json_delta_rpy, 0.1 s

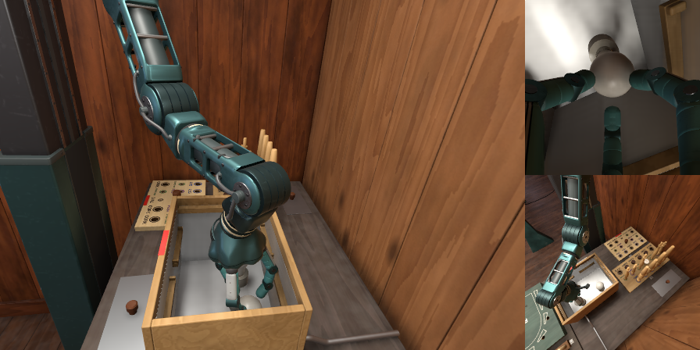R 322 -348 137, 16 -13 -98, 61 -77 20, 40, tips 0 -28 152, 24 14 153, -25 14 152. Base. Camera 260 -695 557, 19 88 -44, 98 -17 8

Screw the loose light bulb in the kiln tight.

{"arm": {"position": {"x": 1.2, "y": -0.4, "z": 0.4}, "rotation": {"roll": -0.6, "pitch": 2.0, "yaw": 11.9}, "grip": 0.20, "thumb": {"thumb_x": 0.0, "thumb_y": -6.2, "thumb_z": 3.0}, "index": {"index_x": 9.9, "index_y": 5.4, "index_z": 4.9}, "middle": {"middle_x": -9.8, "middle_y": 5.3, "middle_z": 5.0}}}
